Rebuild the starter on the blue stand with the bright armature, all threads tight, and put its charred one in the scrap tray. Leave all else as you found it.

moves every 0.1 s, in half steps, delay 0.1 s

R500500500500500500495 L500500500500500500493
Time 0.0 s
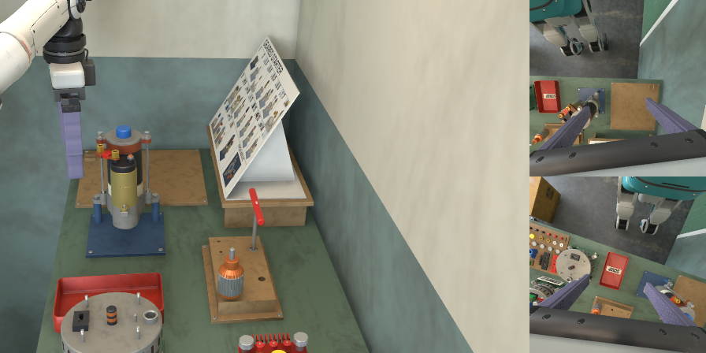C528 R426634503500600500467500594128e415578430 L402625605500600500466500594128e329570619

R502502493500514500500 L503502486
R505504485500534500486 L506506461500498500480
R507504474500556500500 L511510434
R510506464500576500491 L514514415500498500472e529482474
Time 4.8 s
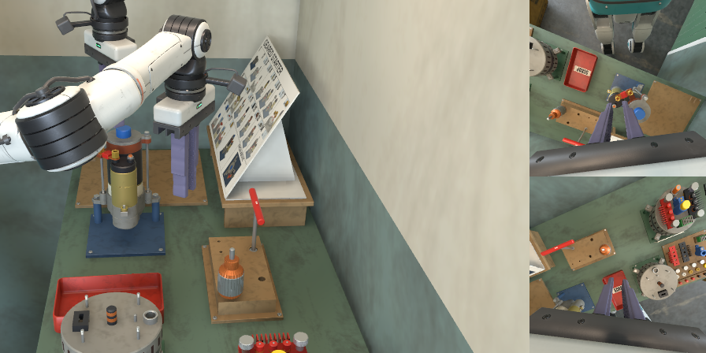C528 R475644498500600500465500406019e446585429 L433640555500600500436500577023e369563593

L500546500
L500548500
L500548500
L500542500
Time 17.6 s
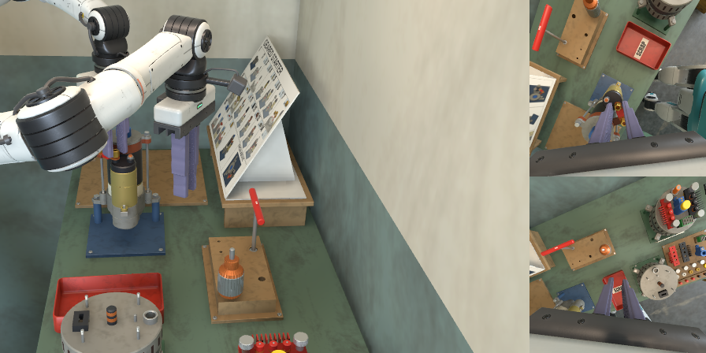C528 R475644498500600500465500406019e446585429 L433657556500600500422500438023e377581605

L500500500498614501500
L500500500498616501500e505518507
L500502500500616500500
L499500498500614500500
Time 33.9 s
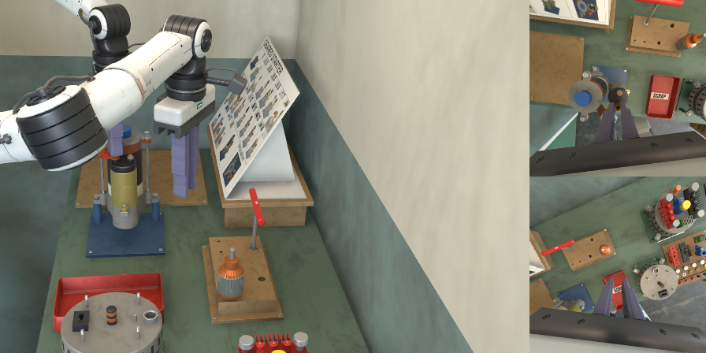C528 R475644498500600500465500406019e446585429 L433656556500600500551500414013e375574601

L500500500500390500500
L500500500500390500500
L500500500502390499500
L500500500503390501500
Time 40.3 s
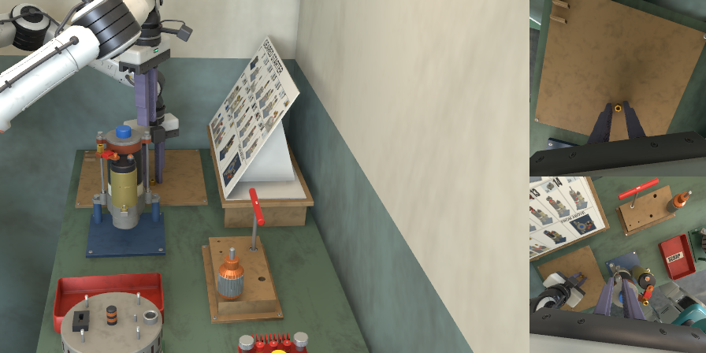C528 R446648577500600500465500406019e444575502 L441712626500600500582500557026e372614623

L502446499
L500440500
L500450500
L500468500
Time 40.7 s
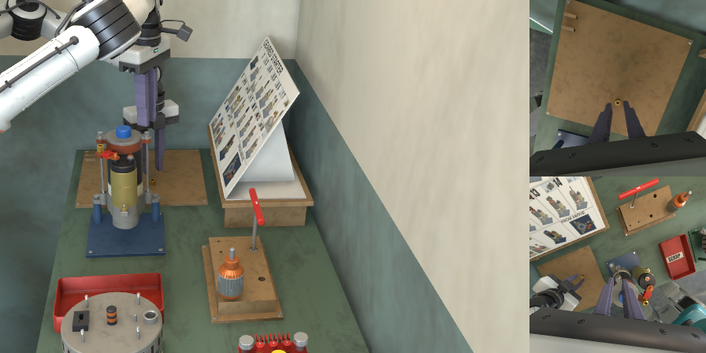C528 R446648577500600500465500406019e444575502 L441701626500600500582500557026e370608624

L500486500
hold
L500500500
hold
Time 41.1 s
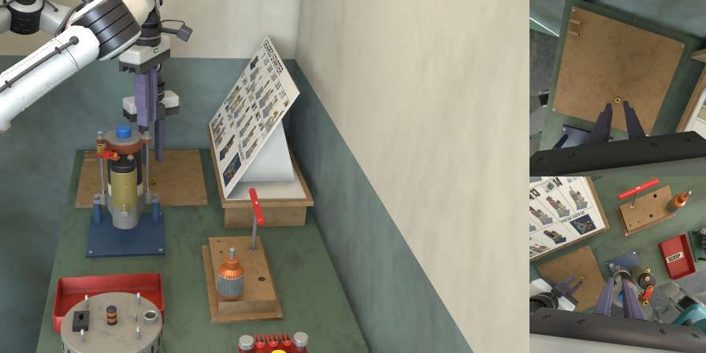C528 R446648577500600500465500406019e444575502 L441697626500600500582500557026e370605624

R500504500
R500516500
R500528500500498500500
R500530500
R499526498
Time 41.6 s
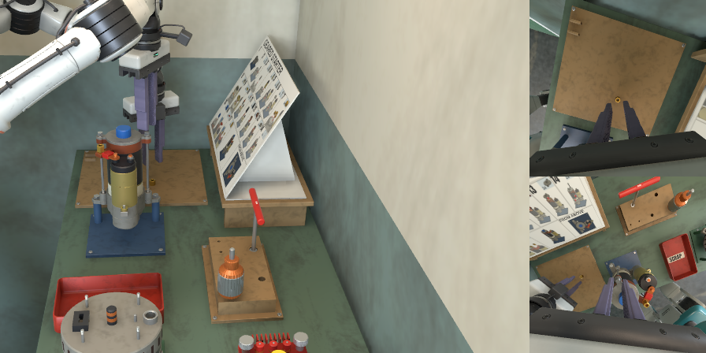C528 R446651577500600500465500406019e445576502 L441697626500600500582500557026e370605624

R500514500
R500504500500500500481
hold
hold
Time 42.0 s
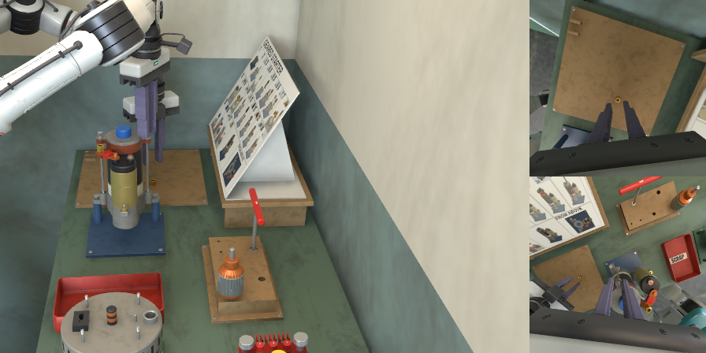C528 R446655577500600500466500406019e445578502 L441697626500600500582500557026e370605624

hold
hold
hold
R500498500500490500500
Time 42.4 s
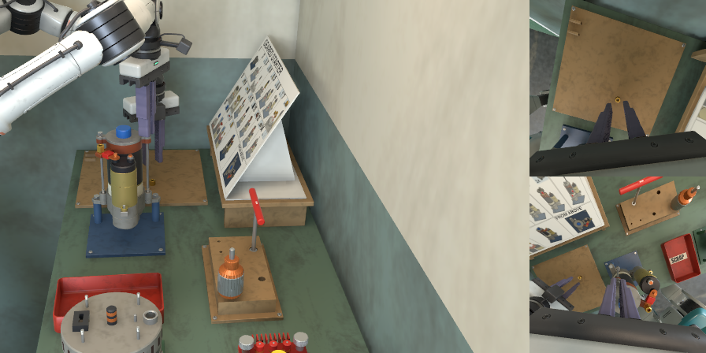C528 R446655577500600500466500406009e445578502 L441697626500600500582500557026e370605624

R500498500500448500500
R500498500500404500500
R500498500500388500500
R500498500500386500500
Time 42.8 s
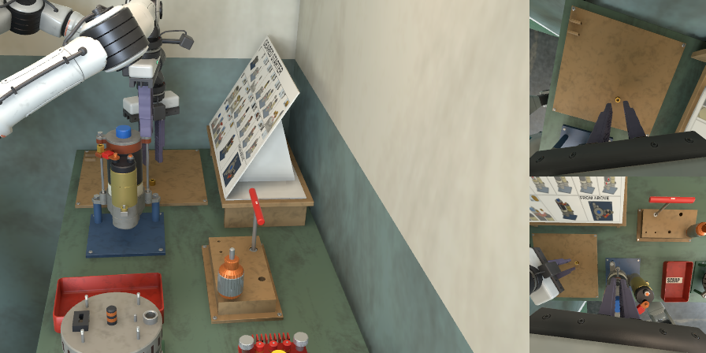C528 R446655577500600500514500401009e447580502 L441697626500600500582500557026e370605624

R500498500500384500500
R500498500500384500500
R500498500500386500500e506514500
R501498502500386500500
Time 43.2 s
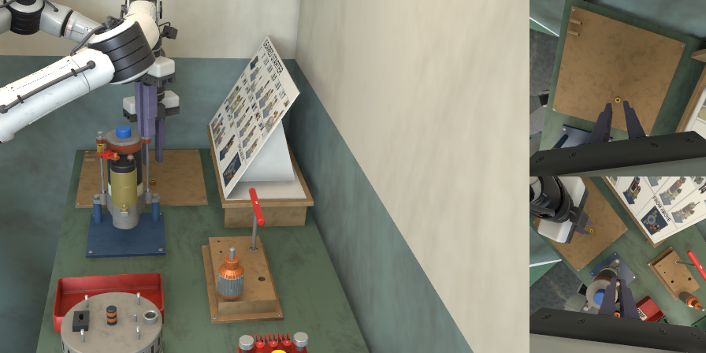C528 R446655576500600500584500447009e450585502 L441697626500600500582500557026e370605624

R501498502500384500500
R501498502500384500500
R500498500500386500500
R500498500500386500500
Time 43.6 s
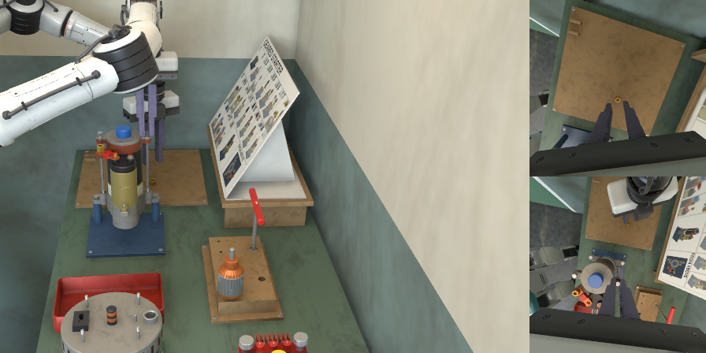C528 R446655576500600500595500530009e451589502 L441697626500600500582500557026e370605624

R498498501500386500500e503508503
R498498501500384500500
R498498501500384500500
R498498501500384500500
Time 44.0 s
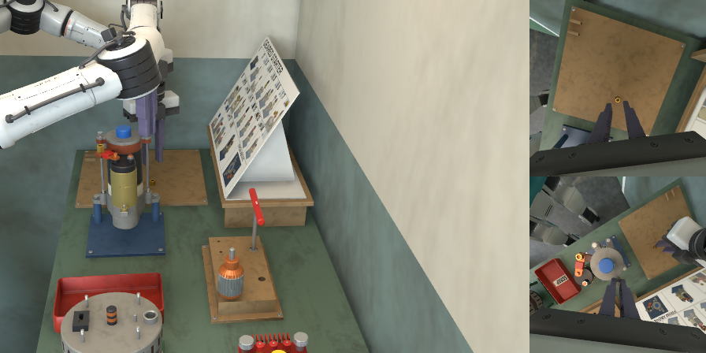C528 R446654577500600500538500592009e452591502 L441697626500600500582500557026e370605624

R498498501500386500500
R498498501500386500500
R498498501500384500500
R498498501500384500500
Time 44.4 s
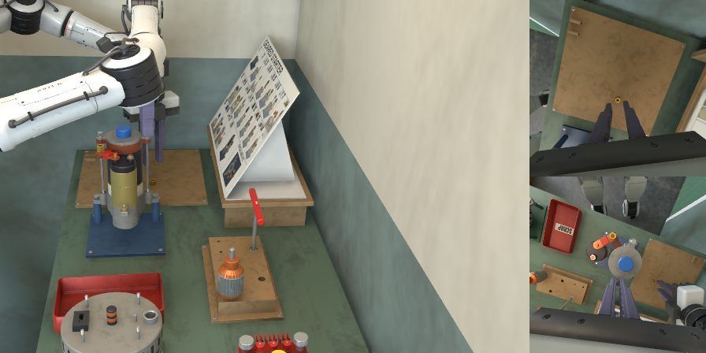C528 R446654577500600500454499589009e453595502 L441697626500600500582500557026e370605624

R498498501500386500500
R500498500500396500500e499502503
R500498500499438498500
R500498500499480498500
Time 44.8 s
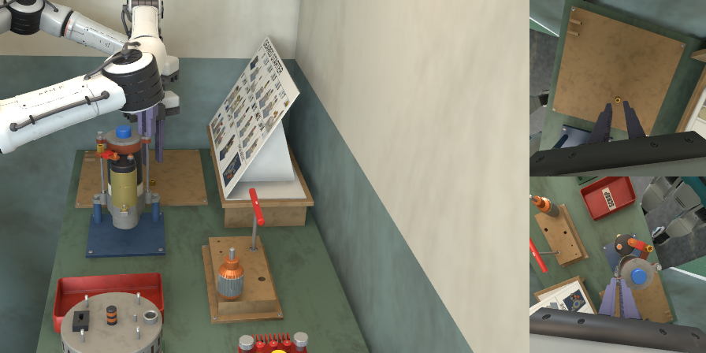C528 R446654577499600500405499530009e453597503 L441697626500600500582500557026e370605624

R500498500500496500500
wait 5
R500496500
hold
hold
R500496500500500500510
hold
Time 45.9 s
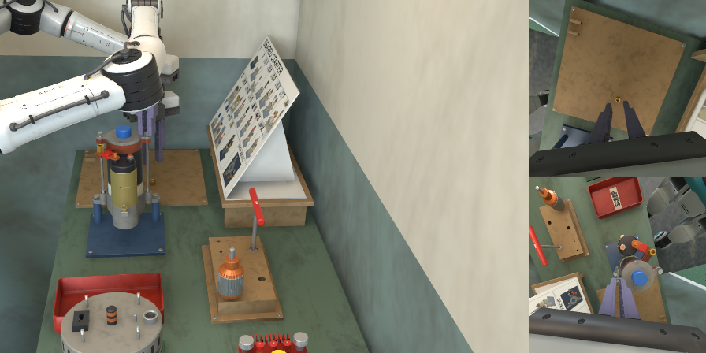C528 R446654577500600500404500527009e453597503 L441697626500600500582500557026e370605624

hold
R499498498
R499502498500512500500
R500502500500554500500
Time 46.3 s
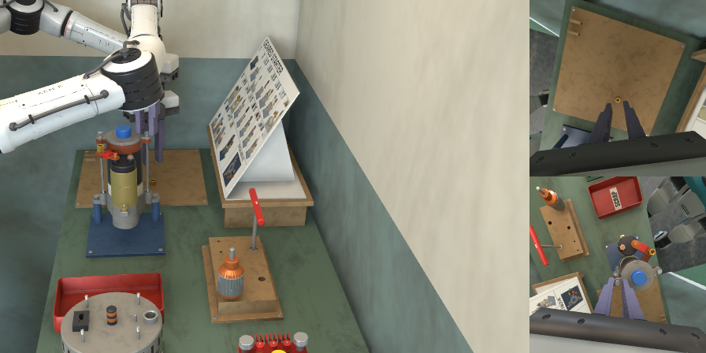C528 R446654577500600500404500528019e453596503 L441697626500600500582500557026e370605624

R500500500500594500500
R498500501500612500500
R500500500500616500500
R500500500500616500500
